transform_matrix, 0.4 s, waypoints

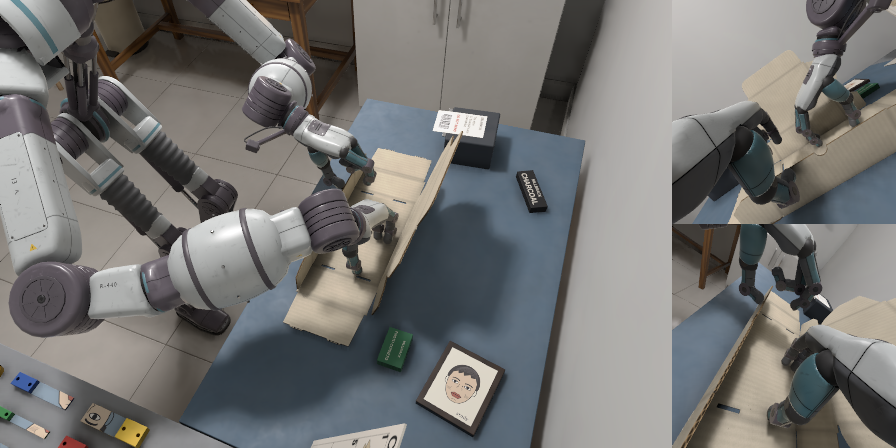R 724 -145 23, 8 -1 -100, 17 99 1, 75, tips 22 11 153, 30 106 154, 6 105 154. L 647 -27 78, 47 -3 -88, -88 5 -47, 31, tips 26 -23 138, 24 -95 140, 9 -54 93. Base. Camera 973 -712 881, -31 55 -78, 91 40 -8
right matrix: -0.982 0.171 0.084 0.724 0.171 0.985 -0.008 -0.145 -0.084 0.007 -0.996 0.023; gripper: 0.075; thumb: 0.022 0.011 0.153; index: 0.030 0.106 0.154; middle: 0.006 0.105 0.154
left matrix: -0.058 -0.882 0.467 0.647 -0.998 0.052 -0.025 -0.027 -0.002 -0.468 -0.884 0.078; gripper: 0.031; thumb: 0.026 -0.023 0.138; index: 0.024 -0.095 0.140; middle: 0.009 -0.054 0.093
base: 0.000 0.000 0.000

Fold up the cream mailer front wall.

right matrix: -0.984 0.159 0.078 0.722 0.159 0.987 0.000 -0.145 -0.077 0.012 -0.997 -0.003; gripper: 0.072; thumb: 0.022 0.012 0.154; index: 0.032 0.105 0.156
left matrix: -0.150 -0.910 0.388 0.685 -0.989 0.135 -0.067 -0.024 0.008 -0.393 -0.919 0.059; gripper: 0.033; thumb: 0.023 -0.021 0.139; middle: 0.009 -0.054 0.092
base: 0.001 0.000 -0.001
